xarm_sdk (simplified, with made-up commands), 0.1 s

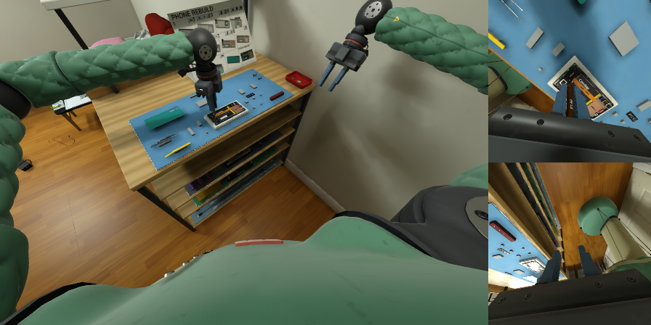R 615 -456 157, -21 46 -87, -91 -41 0, 34. L 690 -31 85, 0 0 -100, 84 -54 0, 12. Base. Camera 131 -22 504, 54 -13 -83, -24 -97 0
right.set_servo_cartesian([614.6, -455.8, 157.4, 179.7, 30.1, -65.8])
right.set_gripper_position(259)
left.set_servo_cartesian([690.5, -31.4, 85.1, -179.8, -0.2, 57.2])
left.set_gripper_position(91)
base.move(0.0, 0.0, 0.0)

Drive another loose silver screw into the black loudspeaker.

right.set_servo_cartesian([614.1, -455.4, 157.4, 179.7, 30.1, -65.8])
left.set_servo_cartesian([689.7, -30.8, 85.6, -180.3, -0.3, 83.2])
left.set_gripper_position(2)
